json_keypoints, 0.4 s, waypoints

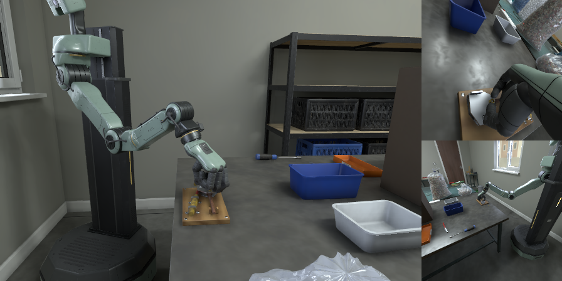R 331 702 31, -4 -9 -99, 34 93 -10, 4, tips 22 39 129, 24 73 130, 8 52 86, -13 50 75. Base. Camera 1058 903 361, -94 -26 -22, -26 96 1
{"arm": {"points": [335.7, 713.3, 150.0, 326.8, 690.8, 31.9, 335.1, 713.6, 29.4], "thumb": [21.8, 38.9, 128.6], "index": [24.1, 73.2, 130.3], "middle": [8.3, 51.6, 85.9], "ring": [-13.3, 49.7, 74.9]}, "base": [0.0, 0.0, 0.000]}

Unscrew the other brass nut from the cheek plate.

{"arm": {"points": [334.2, 711.9, 149.7, 319.3, 693.5, 31.4, 340.2, 706.8, 29.3], "thumb": [21.9, 39.1, 128.7], "index": [24.1, 73.3, 130.3], "middle": [8.2, 52.4, 88.0], "ring": [-13.3, 48.7, 78.9]}}
